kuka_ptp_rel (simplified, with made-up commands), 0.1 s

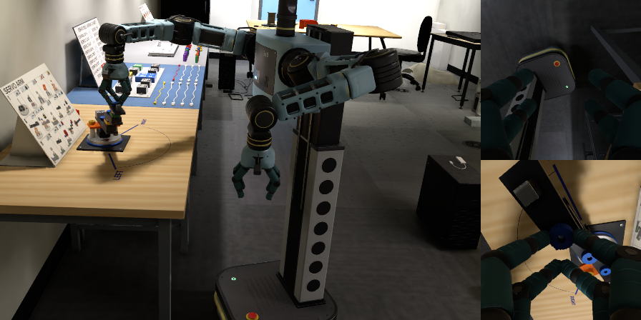R joints 100 21 -98 61 -82 95 -116, 580 -149 219, -3 -8 -100, 91 -41 0, 18, tips 17 -17 130, 19 18 130, -19 5 130, -19 -4 130. L joints 52 114 -69 122 -74 72 -14, 283 440 135, -6 -16 -98, 94 -35 0, 54, tips 19 35 131, 19 -35 131, -19 -35 131, -19 35 131. Torso joints 702. Base. Camera 691 1514 674, -30 -88 -37, -95 30 6

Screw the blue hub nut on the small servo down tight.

R: PTP_REL {A1 -0.01, A2 -0.81, A3 -0.17, A4 -1.08, A5 0.21, A6 0.61, A7 2.79}
R: GRIP(3.7)
